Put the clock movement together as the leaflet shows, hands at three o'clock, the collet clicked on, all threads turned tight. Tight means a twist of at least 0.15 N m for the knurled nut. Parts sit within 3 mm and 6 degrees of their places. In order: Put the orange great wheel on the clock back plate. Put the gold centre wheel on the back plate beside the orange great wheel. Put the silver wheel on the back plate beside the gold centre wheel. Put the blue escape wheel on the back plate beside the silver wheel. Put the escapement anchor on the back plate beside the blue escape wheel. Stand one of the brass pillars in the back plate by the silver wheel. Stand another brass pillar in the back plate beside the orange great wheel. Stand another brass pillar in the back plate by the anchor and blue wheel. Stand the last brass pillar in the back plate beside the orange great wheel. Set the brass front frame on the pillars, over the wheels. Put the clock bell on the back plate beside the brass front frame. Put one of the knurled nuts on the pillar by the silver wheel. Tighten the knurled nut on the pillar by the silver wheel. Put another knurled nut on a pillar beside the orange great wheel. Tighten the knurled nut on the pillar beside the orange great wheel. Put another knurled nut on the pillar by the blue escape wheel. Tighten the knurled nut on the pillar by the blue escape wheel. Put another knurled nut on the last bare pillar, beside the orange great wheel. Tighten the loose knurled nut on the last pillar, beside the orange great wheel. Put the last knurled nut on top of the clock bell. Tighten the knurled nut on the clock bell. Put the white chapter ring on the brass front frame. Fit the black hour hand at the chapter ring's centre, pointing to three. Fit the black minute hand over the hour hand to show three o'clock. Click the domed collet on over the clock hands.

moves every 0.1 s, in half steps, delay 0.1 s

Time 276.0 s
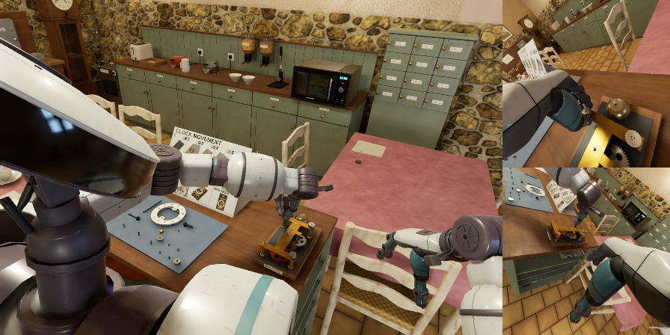C530 R593640376500600500479500598119t521486652i530630654m506630655e597647257 L537680479497600503526504403011t519457653i534425655m509425654e435601428

L497500503499580498500
L497498503499582498500e409482522
L499498502499584498500
L499498502499584498500e425486513
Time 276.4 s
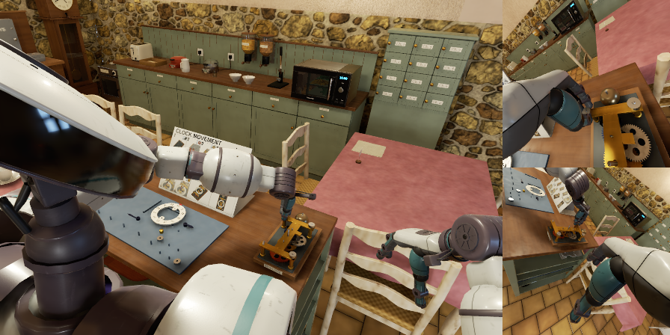C530 R593640376500600500479500598119t521486652i530630654m506630655e596647257 L537680479499600504467503406011t520457653i534425655m509426653e417597432

L499498502497582497500
L501498502497574497500e454484508
L501500502497566497500e475474507
L501500502498560499500t502477492i498513495
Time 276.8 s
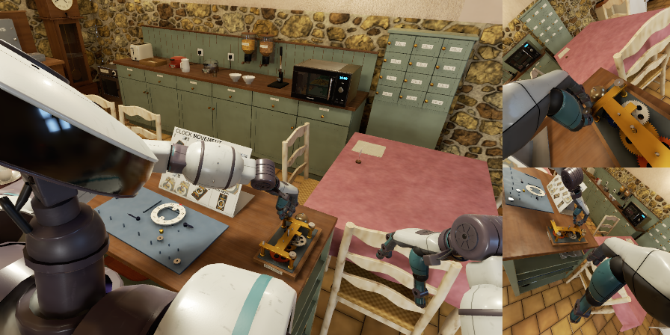C530 R593640376500600500479500598119t521486652i530630654m506630655e597647257 L536680479501600503423503436013t522457653i533422656m509427653e408593434

L502498499498554499500
L503498497498550499500t498477492i499518494m500504499
L505498495498550499500i499517495m500502499
L506498492498554499500t501477492m500503499
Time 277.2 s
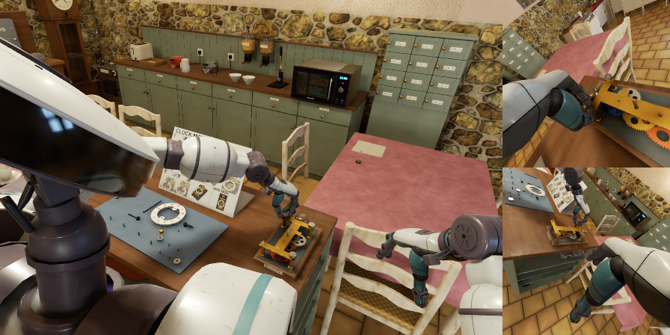C530 R593640377500600500479500598119t521486652i530630654m506630655e597647257 L536680481503600503405504468010t520455653i533418656m509431652e407595434

L507498488498556499500e517574485
L509498485496558501500e530588480
L508498483496564501500e555590473
L505498480496574501500e584566472
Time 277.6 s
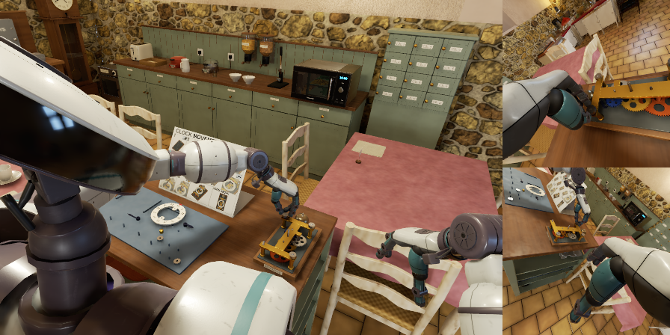C530 R593641377500600500479500598119t521486652i530630654m506630655e597647257 L537679483505600502400504508002t519448651i531419656m509433651e412611430

L501500481497578503500i501519494m500502499e607524474
L498502486497578505500t506488495e630488475
L495506489497562505500t506489496
L492510494497538505500
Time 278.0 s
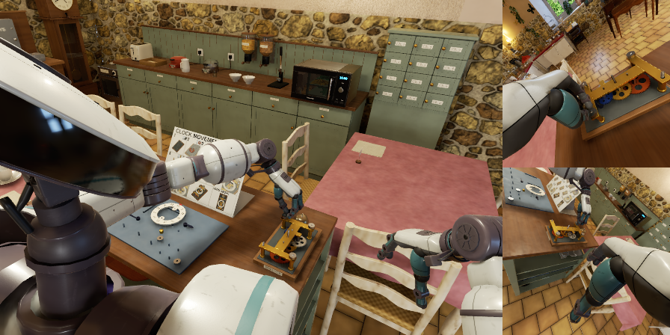C530 R594641375500600500479500598119t521486652i530630654m506630655e597647257 L539678480506600499417505556000t517445649i534427654m509431651e435612425

L489510497497514505500t506492497i498509497m500502499
L489512497497494505500t505504501i499501499m500495501
L489512499499470504500t504517504i500494501m500489503
L487512499499444504500t505520504i500492501m500488503
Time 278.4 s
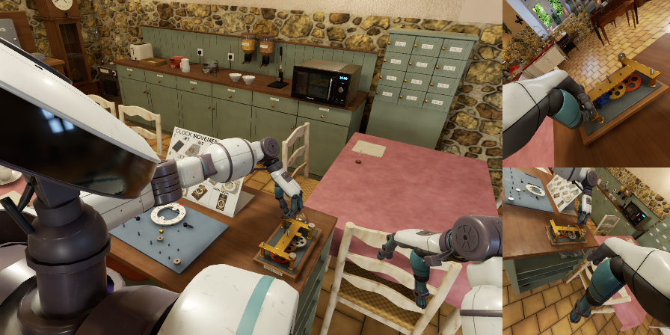C530 R594641376500600500479500598119t521486652i530630654m506630655e596647257 L539678480505600499416505554000t516446649i534426654m509427652e434612425

L487510497499430502500t506523505i500491501m500492502e376522524
L489512497498428501500t507524504i500495500e389510518
L497506495499430498500t505513501i500499500e410496513
L501498496501434498500t500501500
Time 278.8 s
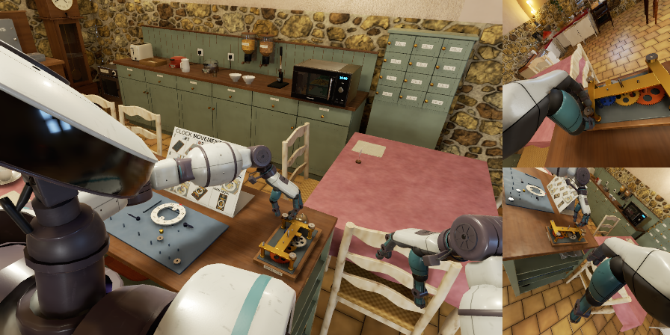C530 R593640376500600500479500598119t521486652i530630654m506630655e596647257 L536680480503600500401503512031t523469654i534418655m509419654e417615429

L500500494499436498500t498495500
L499502496499436498500t498494500e463514499
L499502498499436498500e476550488
L499506498499434498500e493576475
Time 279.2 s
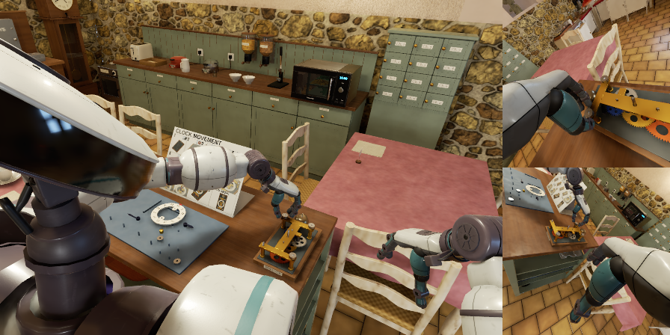C530 R593640376500600500479500598119t521486652i530630654m506630655e597647257 L537680479503600501408503460027t522466654i534419655m509419654e405617429

L500500500502428499500e511580470
L502500499502418501500
L503504497502414501500
L504498499502418501500t500499500i500501500e554516486
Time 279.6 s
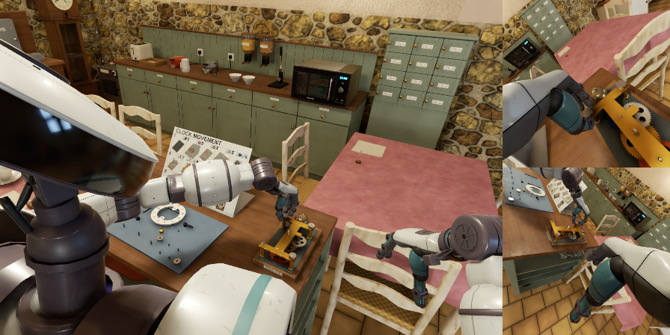C530 R593640376500600500479500598119t521486652i530630654m506630655e597647257 L537680479502600502444503417027t522466654i534419655m509419654e409629424

L502500499502434501500i500504500m500504500e552498493
L502500499503458503500i500505500m500505500
Li500505500m500505500
L498502501502504501500i500506500m500505500
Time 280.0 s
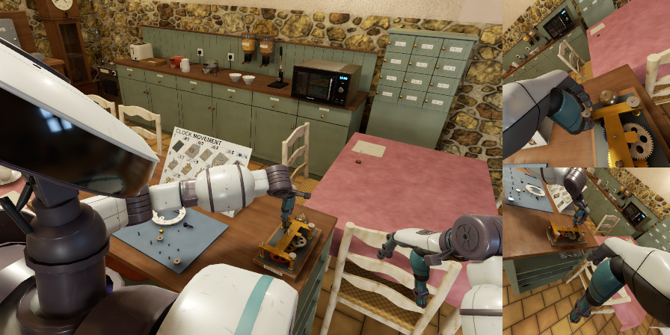C530 R593640376500600500479500598119t521486652i530630654m506630655e597647257 L537679479501600503474503404022t522465654i534423655m509423654e417629423

L497502503502532501500i500506500m500505500
L496502501500558500500i500506500m500505500e452486513
L496500501498576501500i500506500m500505500
L497500503499584498500t500498500i500502500m500501500e451470517
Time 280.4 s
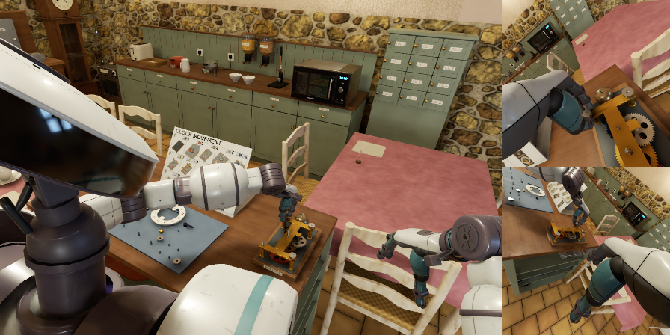C530 R593640376500600500479500598119t521486652i530630654m506630655e596647257 L537680479501600503447503415017t522466654i534429655m509428655e412628424

L497500503499580498500t500489497i499506497m500503498e463464518
L497498503498570499500t501480495i497510496m500505497
L498498501498566499500t502476492i497515494m499509495
L499498498497566497500m499507497
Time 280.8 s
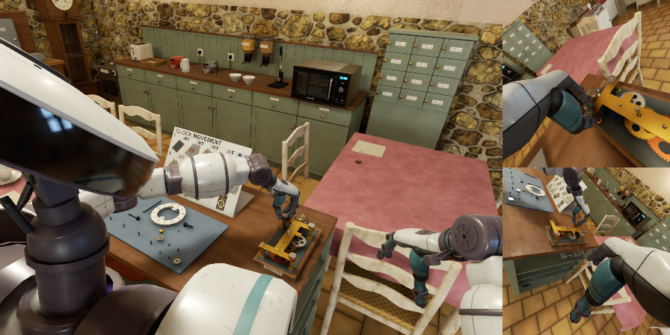C530 R593640376500600500479500598119t521486652i530630654m506630655e597647257 L537679480502600503408503462014t525462653i533422657m509434652e405621428

L501500498496566499500t499478493
L504500493496568501500
L503500487496572501500
L500500484496574501500t504489496
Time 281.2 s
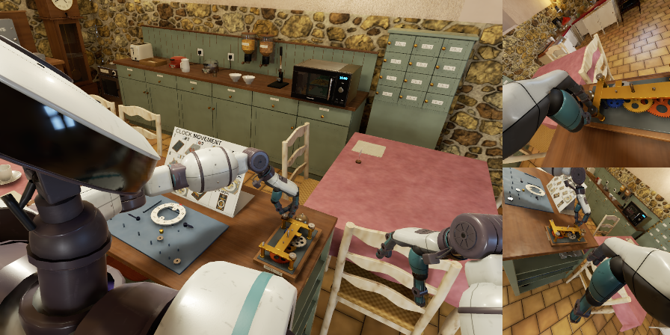C530 R593641377500600500479500598119t521486652i530630654m506630655e597647257 L537679483505600502400505508000t520449650i533422657m508437651e414621427

L497500480497576503500t503490497i498521494m500503500
L495500481497576505500i499518494m500503499
L493498481497564505500m500504499
L492496486497542505500t501492497i500511496m500505498
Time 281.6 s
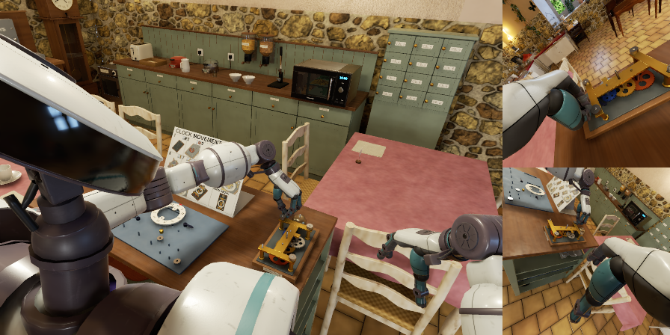C530 R594641376500600500479500598119t521486652i530630654m506630655e597647257 L538680481506600500417505555000t523446649i532433654m508437651e435616424

L491498490497522505500
hold
Li498511496
hold
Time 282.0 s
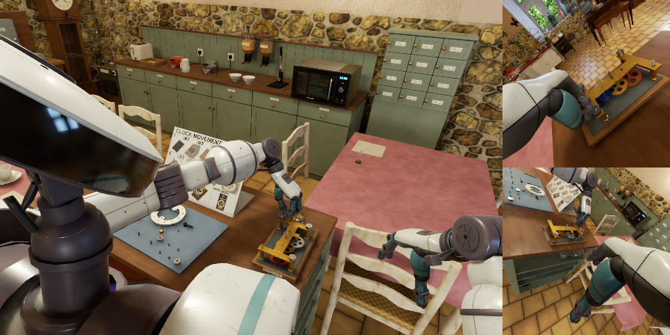C530 R594641376500600500479500598119t521486652i530630654m506630655e597647257 L539680481505600499422505562000t523446649i533434654m508438651e442613422

L488498495
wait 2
Lt500495498i499508497m500501499
Lt499507502i500495500m500491502
Lt498519504i502485501m500487501
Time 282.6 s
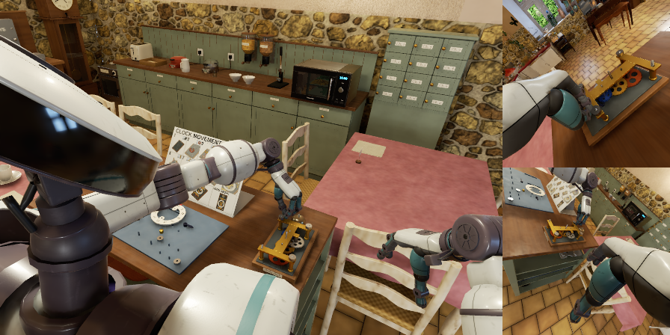C530 R594641376500600500479500598119t521486652i530630654m506630655e597647257 L538679481504600499422504562000t523446649i533434655m509437652e442613422

Lt498522504i502483500m500482502
Li501485500m501485502
Li499493500
Li499498500
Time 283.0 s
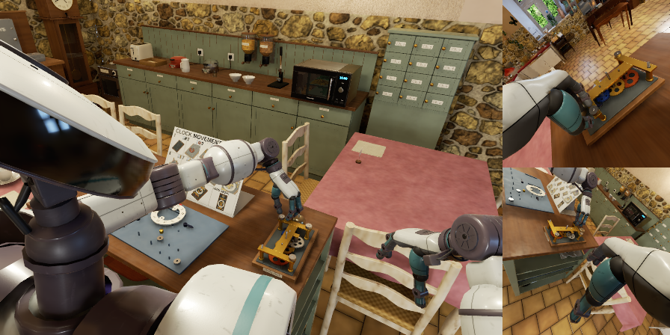C530 R593640376500600500479500598119t521486652i530630654m506630655e596647257 L536679480504600498422504563030t521467653i535416655m509418654e441613423

Li499501500m500499500
hold
hold
L500496500
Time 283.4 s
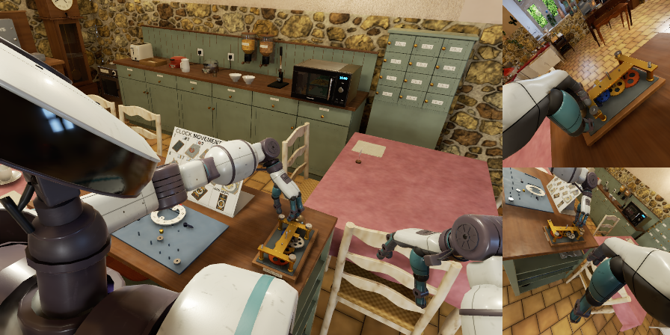C530 R593640376500600500479500598119t521486652i530630654m506630655e597647257 L537679480503600498422504563032t521468653i534416655m509416654e441613423

L505490503
L507484504501500498500
L509482502
L504486501
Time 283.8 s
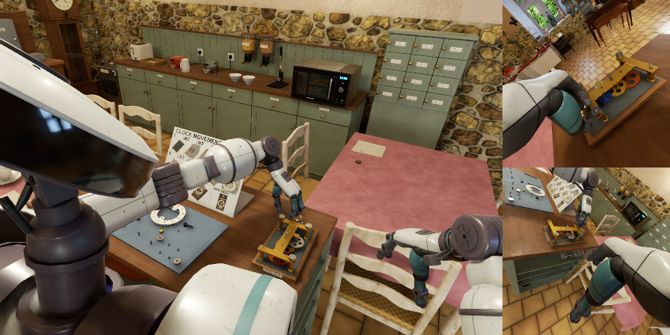C530 R593640376500600500479500598119t521486652i530630654m506630655e597647257 L538677481504600498422504563032t521469653i533416655m509416654e442612423

hold
hold
hold
hold
